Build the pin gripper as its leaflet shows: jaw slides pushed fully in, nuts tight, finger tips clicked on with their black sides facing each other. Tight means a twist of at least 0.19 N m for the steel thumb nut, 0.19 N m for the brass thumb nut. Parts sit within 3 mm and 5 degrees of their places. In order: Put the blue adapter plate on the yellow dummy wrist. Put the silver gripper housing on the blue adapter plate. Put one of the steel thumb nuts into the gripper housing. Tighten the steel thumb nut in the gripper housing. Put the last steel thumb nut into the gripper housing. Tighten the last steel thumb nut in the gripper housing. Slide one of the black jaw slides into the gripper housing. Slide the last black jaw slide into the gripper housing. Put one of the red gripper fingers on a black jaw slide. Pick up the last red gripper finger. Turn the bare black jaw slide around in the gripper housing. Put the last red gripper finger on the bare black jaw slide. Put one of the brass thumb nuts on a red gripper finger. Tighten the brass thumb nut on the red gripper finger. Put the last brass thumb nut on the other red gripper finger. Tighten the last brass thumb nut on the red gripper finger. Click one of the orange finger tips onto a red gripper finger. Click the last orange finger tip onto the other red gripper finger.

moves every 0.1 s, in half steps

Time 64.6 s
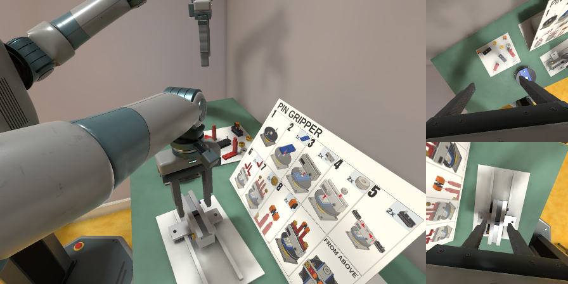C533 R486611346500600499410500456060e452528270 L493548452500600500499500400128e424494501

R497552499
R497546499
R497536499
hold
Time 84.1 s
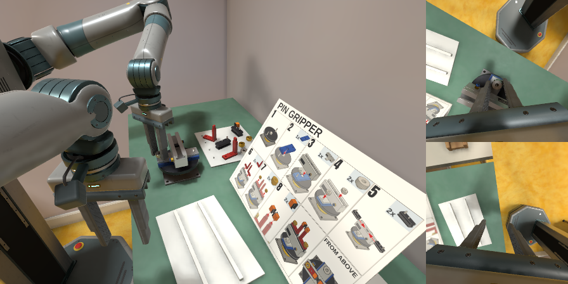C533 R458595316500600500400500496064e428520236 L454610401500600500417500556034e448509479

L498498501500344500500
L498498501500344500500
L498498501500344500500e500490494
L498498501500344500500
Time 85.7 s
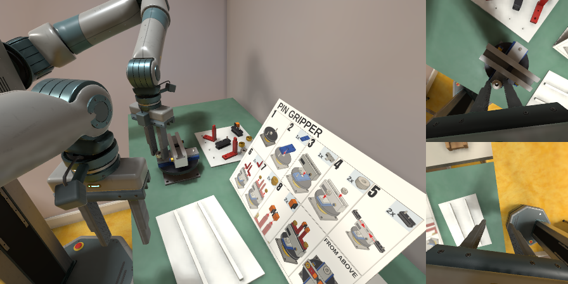C533 R458595316500600500400500496064e428520236 L454609401500600500589500454034e447502475

L496500501500490500500
hold
hold
L498498501500500500466
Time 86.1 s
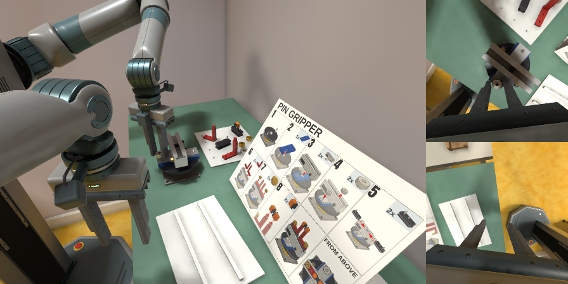C533 R458595316500600500400500496064e428520236 L454610401500600500591500458034e447502475

hold
L498498501
hold
L498498501500508500500
L498498501500546500500
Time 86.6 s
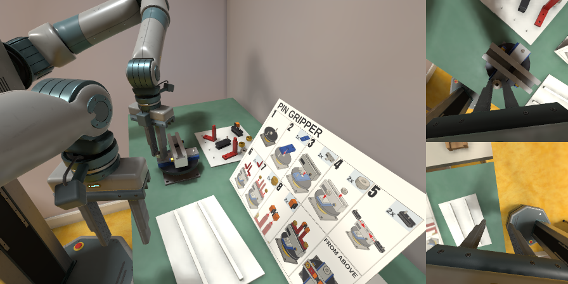C533 R458595316500600500400500496064e428520236 L454610401500600500590500457026e447502475

L498498501500592500500e502510506
L498498501500628500500
L498498501500646500500e502514508
L498498501500652500500
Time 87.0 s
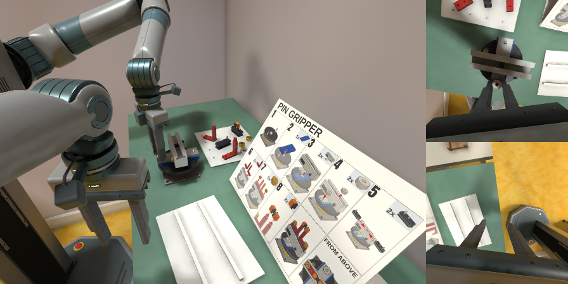C533 R458595316500600500400500496064e428520236 L454610401500600500554500416026e447504476

L498498501500654500500e502514506
L498498501500656500500
L498498501500656500500e502512506
L498498501500656500500
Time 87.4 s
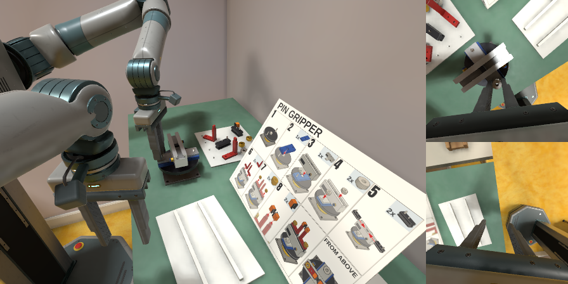C533 R458595316500600500400500496064e428520236 L454610401500600500475500403026e448506477

L498498501500656500500
L498498501500656500500e502514506
L498498501500656500500
L498498501500656500500e502510499
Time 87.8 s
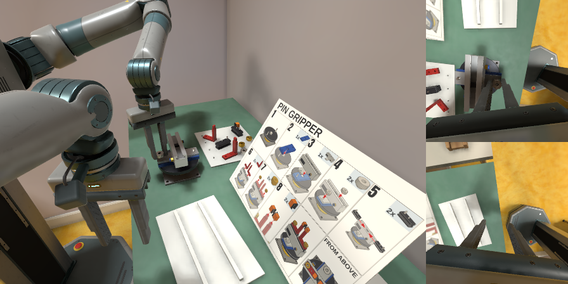C533 R458595316500600500400500496064e428520236 L454610401500600500411500454026e448508478

L498498501500656500500
L498498501500656500500
L498498501500656500500e503512501
L498498501500656500500
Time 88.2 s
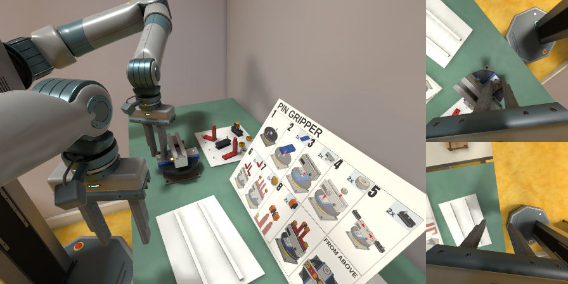C533 R458595316500600500400500496064e428520236 L454610401500600500406500534026e448509479

L498498501500658500500
L498498501500658500500e503510501
L498498501500656500500
L498498501500656500500e502506499
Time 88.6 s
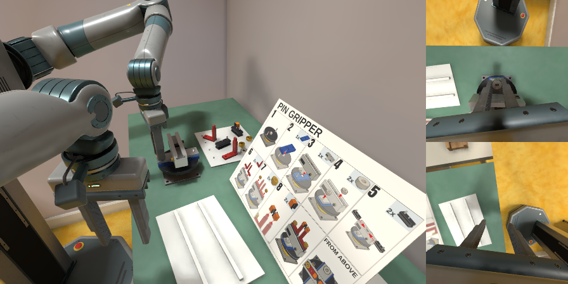C533 R458595316500600500400500496064e428519236 L454610401500600500463500593026e448511479

L498498501500656500500
L498498501500656500500
L498498501500656500500e502506499
L498498501500656500500
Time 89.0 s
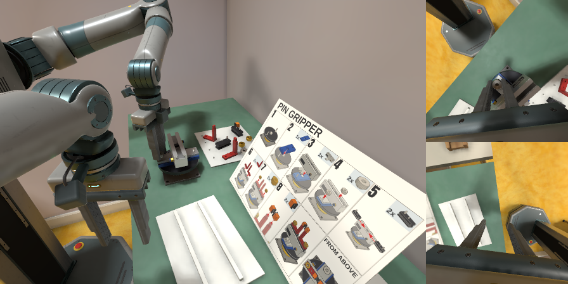C533 R458595316500600500400500496064e428520236 L454610401500600500543500590026e448512480

L498498501500650500500
L498498501500610500500
L498498501500566500500
hold
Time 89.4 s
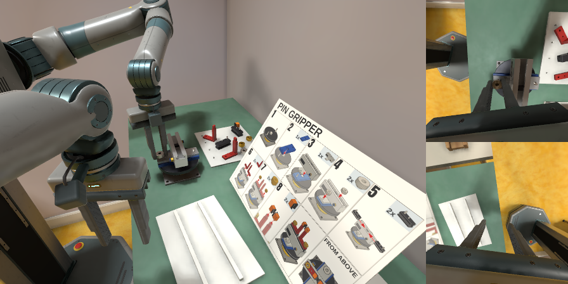C533 R458595316500600500400500496064e428520236 L454610401500600500588500548026e448513480

hold
hold
hold
L498498501500500500510
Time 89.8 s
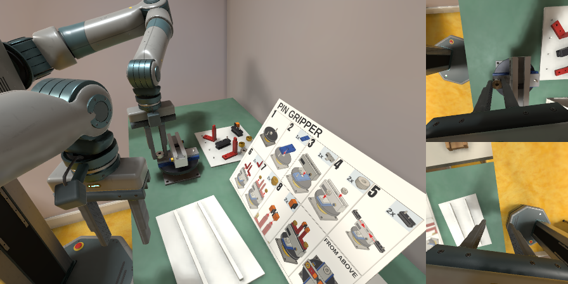C533 R458595316500600500400500496064e428520236 L454610401500600500591500541026e448513480

L498498501500500500508
hold
hold
L498498501500492500500
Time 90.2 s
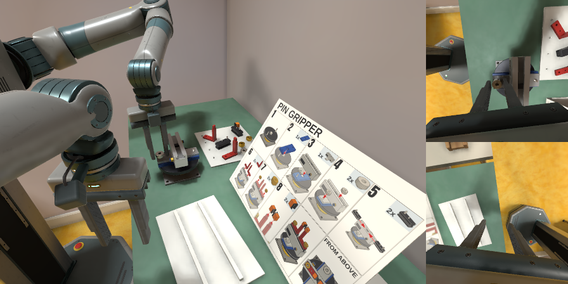C533 R458595316500600500400500496064e428520236 L454610401500600500591500541034e448513480

L498498501500454500500e500496500
L498498501499408498500
L498500501499372498500e499492498
L496500501500354500500
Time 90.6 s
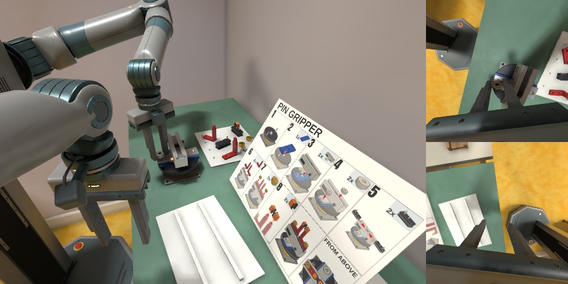C533 R458595316500600500400500496064e428520236 L454610401500600500563500577034e448513480

L499498503500348500500e500494494
L498498501500346500500
L498498501500344500500e500490494
L498498501500344500500
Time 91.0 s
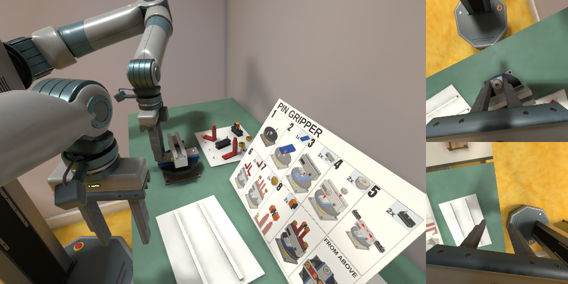C533 R458595316500600500400500496064e428520236 L454610401500600500486500599034e448512480

L498498501500344500500
L498498501500344500500e500492494
L498498501500344500500
L496498501500344500500
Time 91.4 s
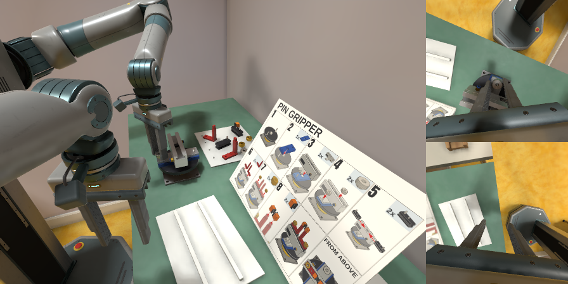C533 R458595316500600500400500496064e428520236 L454610401500600500417500556034e448510479

L496498501500344500500e500490494
L498498501500344500500
L498498501500344500500
L498500501500344500500e500490494
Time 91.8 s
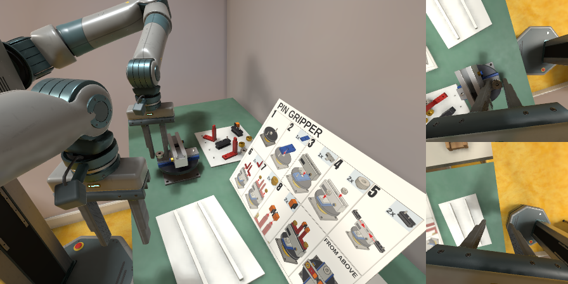C533 R458595316500600500400500496064e428519236 L454610401500600500403500477034e448508479

L498500501500344500500
L498498501500344500500
L498498501500344500500e500490494
L499498503500344500500
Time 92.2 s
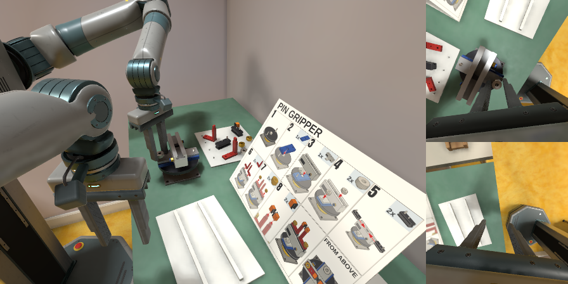C533 R458595316500600500400500496064e428520236 L454610401500600500452500412034e448507478

L499498503500344500500e499488492
L498498501500344500500
L498498501500344500500e500488494
L498498501500344500500
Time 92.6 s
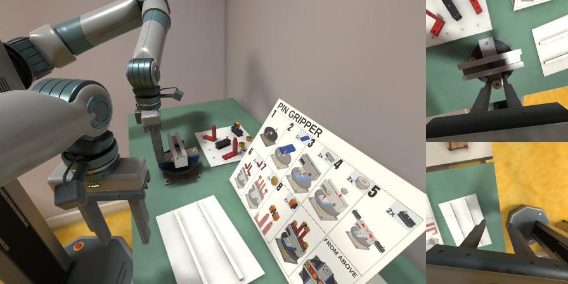C533 R458595316500600500400500496064e428520236 L454610401500600500533500405034e448505476

L498500501500344500500e500488494
L498500501500350500500
L498498501499390498500
L498498501499434498500
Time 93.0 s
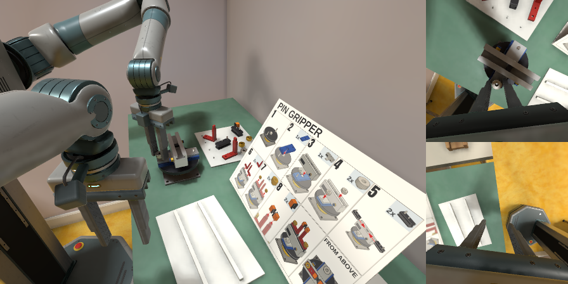C533 R458595316500600500400500496064e428520236 L454610401500600500587500451034e447503475

hold
hold
hold
hold
hold
